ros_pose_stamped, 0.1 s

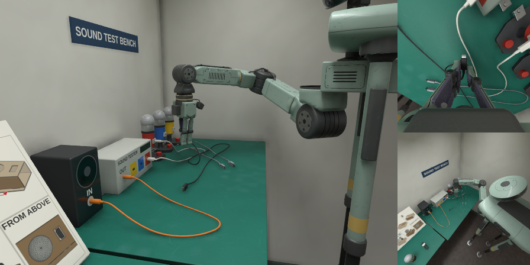R 687 59 899, 2 0 -100, 90 -43 2, 11. Base. Camera 169 897 1145, 47 -86 -22, -88 -48 -1
pose: {position: {x: 0.6875, y: 0.0586, z: 0.8990}, orientation: {x: 0.845, y: 0.534, z: 0.009, w: 0.005}}
gripper: {position: 0.0114}
base: {forward: 0.0000, left: 0.0000, turn_left: 0.000}

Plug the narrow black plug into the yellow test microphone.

pose: {position: {x: 0.7143, y: 0.0026, z: 0.9000}, orientation: {x: 0.890, y: 0.455, z: 0.012, w: 0.015}}
gripper: {position: 0.0001}
base: {forward: 0.0001, left: 0.0000, turn_left: 0.000}
